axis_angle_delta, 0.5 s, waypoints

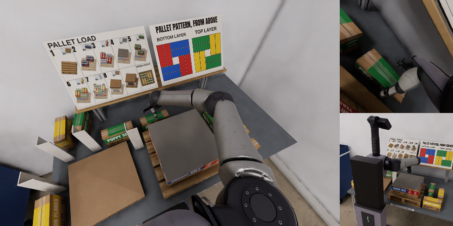R 603 -133 139, -20 -1 -98, 98 2 -20, 74, tips 12 -4 105, 18 82 106, 3 83 106, -10 83 103. Base. Head -23 53. Camera 120 -31 789, 56 -24 -80, -39 -92 0

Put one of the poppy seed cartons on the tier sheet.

position: 0.2 0.1 -4.6; rotation: 0.71 -0.19 -0.67 0.8; gripper: 7.4; thumb: 0.0 0.0 0.0; index: 0.0 0.0 0.0; middle: 0.0 0.0 0.0; ring: 0.0 0.0 0.0
base: 0.0 0.0 0.0
